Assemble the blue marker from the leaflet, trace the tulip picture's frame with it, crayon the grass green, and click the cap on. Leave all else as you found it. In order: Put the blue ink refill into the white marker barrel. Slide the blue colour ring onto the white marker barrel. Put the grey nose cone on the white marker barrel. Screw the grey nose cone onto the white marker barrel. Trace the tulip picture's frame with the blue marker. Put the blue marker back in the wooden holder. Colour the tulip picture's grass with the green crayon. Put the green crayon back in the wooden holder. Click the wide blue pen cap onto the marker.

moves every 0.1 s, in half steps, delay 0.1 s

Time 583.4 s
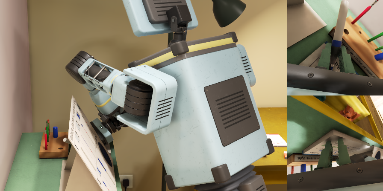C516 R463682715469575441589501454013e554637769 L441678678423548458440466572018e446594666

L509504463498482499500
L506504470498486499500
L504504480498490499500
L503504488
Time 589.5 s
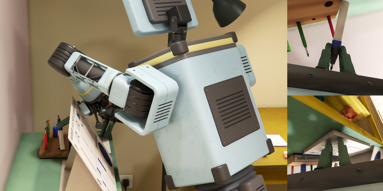C516 R463682715469575442589501454013e554636768 L420654677423542453533463413018e436582652

L505490487534448527500e513488512
L503488493528456526500e509496510
L501494496520466521500e504502506
L501502496514476514500
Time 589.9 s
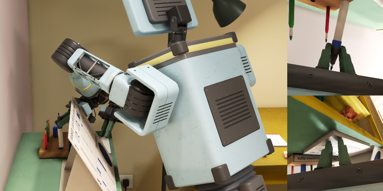C516 R463682715469575441589501454013e554637769 L421652674435541436567493426018e438581654

L500506500508488507500
L499510502503496503500
L499510502
hold
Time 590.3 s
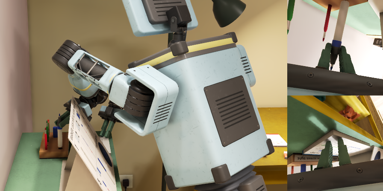C516 R463682715469575441589501454013e554637769 L422653674438541433573500432018e438582655

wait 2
L497502501
L497504501
hold
L499506502
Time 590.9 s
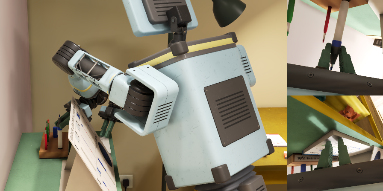C516 R463682715469575441589501454013e554637769 L422654674438541433573500432018e438582655

L499510502
L499516502
L499518502
L498522499
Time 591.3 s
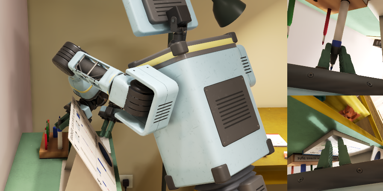C516 R463682715469575441589501454013e554637769 L422655674438540433573500432018e438584656

L498522499
L496522499
hold
hold
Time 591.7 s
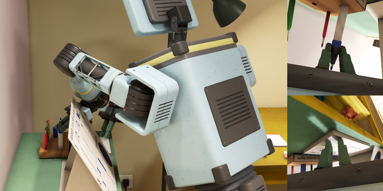C516 R463682715469575441589501454013e554637769 L422658674438541433573500432018e438585656

hold
L500506500
L500510500
L500514500
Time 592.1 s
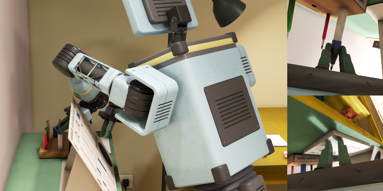C516 R463682715469575441589501454013e554637769 L422658674438541433573500432018e438586656

L499514502
L499512502
L499510502
hold
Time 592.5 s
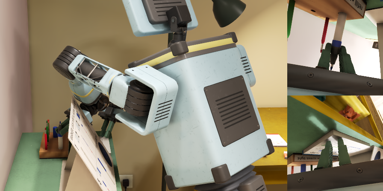C516 R463682715469575441589501454013e554637769 L422661674438541433573500432018e438588657

L498502499
hold
hold
L497502501500500500522
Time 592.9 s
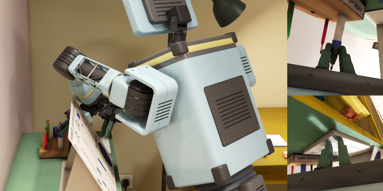C516 R463682715469575441589501454013e554637769 L422661674438541434573500432018e438588656

hold
hold
hold
L499500502
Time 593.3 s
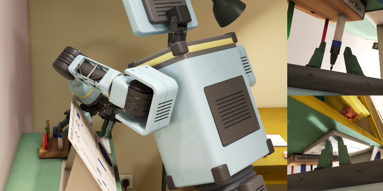C516 R463682715469575441589501454013e554637769 L422661674438541434573500432040e438588656

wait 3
L504498506505500493500
L512494513515502484484
L515484532526510474500
L515480549532518463500
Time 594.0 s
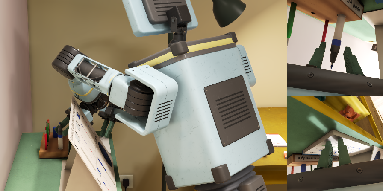C516 R463682715469575441589501454013e554637769 L424660676440551438572500431026e436584653

L499478560534530460500
L478480565532540459500
L458484563527544459500
L446488560520546461500
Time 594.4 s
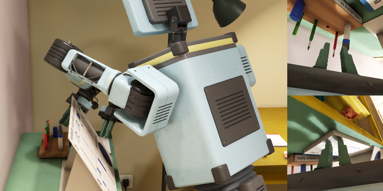C516 R463682715469575441589501454013e554637769 L422655689448579467553500415024e430578639

L437496554516544461500
L436504547512540464500e478522463
L443514535509532471500e484522474
L455518525507526477500
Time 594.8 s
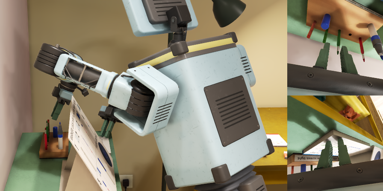C516 R463682715469575441589501454013e554636768 L409654699465593491525499403024e425581631

L474520516504518484500
L489518506502512490500
L497512503
hold
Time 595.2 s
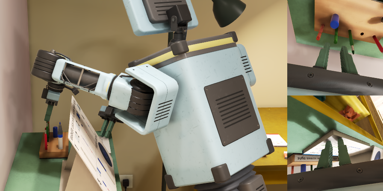C516 R463682715469575441589501454013e554636768 L405658702475597497513500401024e424585630

hold
hold
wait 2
L501502503
hold
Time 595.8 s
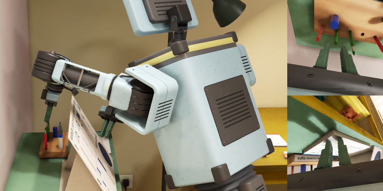C516 R463682715469575441589501454013e554636768 L405658702475597497513500401024e424585630

hold
hold
L498514499
L498530499
L497544501
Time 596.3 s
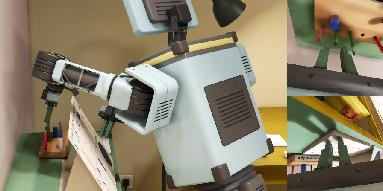C516 R463682715469575441589501454013e554636768 L405660702475597497513500401024e423587630

L499550502
L499546502
L499536502
L497524501
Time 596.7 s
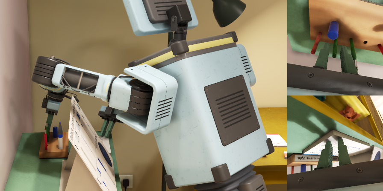C516 R463682715469575441589501454013e554636768 L405669702475597497513500401024e423591632

L498518499
L498510499
hold
L499502502
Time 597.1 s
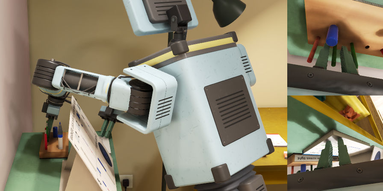C516 R463682715469575441589501454013e554636768 L405672702475597497513500401024e423593632

L499502502500500500476
hold
hold
hold
hold
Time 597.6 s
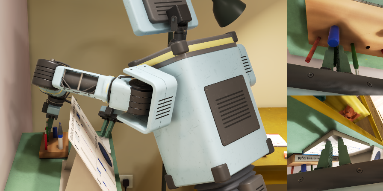C516 R463682715469575441589501454013e554636768 L405672702474597497513500401007e423593632

hold
hold
hold
hold
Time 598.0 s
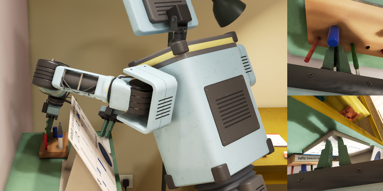C516 R463682715469575441589501454013e554636768 L405672702474597497513500401007e423593632

hold
hold
L497494501
L497482501
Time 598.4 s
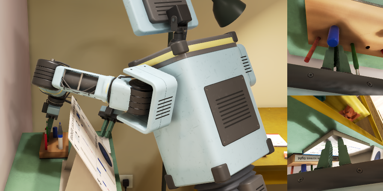C516 R463682715469575441589501454013e554636768 L405672702474597497513500401007e423592632

L499466502
L502450501
L512430503
Re498506499 L528414505e509448493
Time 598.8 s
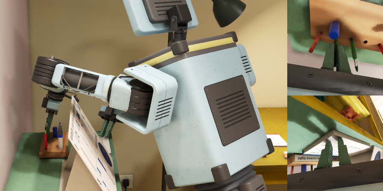C516 R463682715469575441589501454013e554636768 L405663702474597497513500401007e423587630

L552418504498498499500e513442499
L572432503498494499500e514454503
L585448502500490500500e514462508
L593464499500486500500e516466513
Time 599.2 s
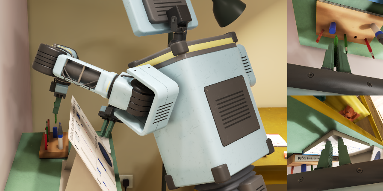C516 R463682715469575441589501454013e554636769 L418647702474597496515500401007e426577630

L598476496498484499500
L602490494499482497500
L601504491501480498500
L598522488500478500500
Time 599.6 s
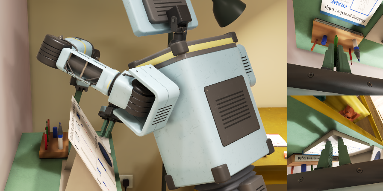C516 R463682715469575441589501454013e554636769 L440642701475597493527500404007e430572635

L590544486498480499500e518500540
L576562488499482497500
L554576489501484498500
L532580491500488500500
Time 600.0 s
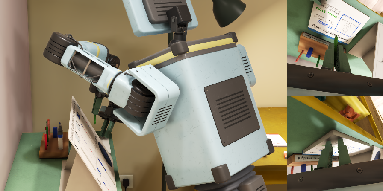C516 R463682715469575441589501454013e554636769 L458652698476597489541500409007e433575644

L515572495500492500500
L506556500
L500534500
L497518501
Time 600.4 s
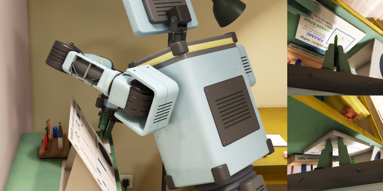C516 R463682715469575441589501454013e554636769 L461666697477597488546500411007e433582647

L499508502
hold
hold
hold
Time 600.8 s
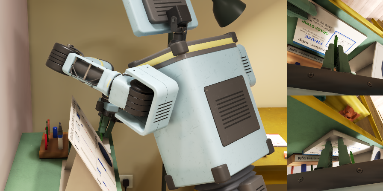C516 R463682715469575441589501454013e554636769 L461667697477597488545500411007e433582648

L497508501
L497516501500498500500
L499516502
L499510502
L497510501
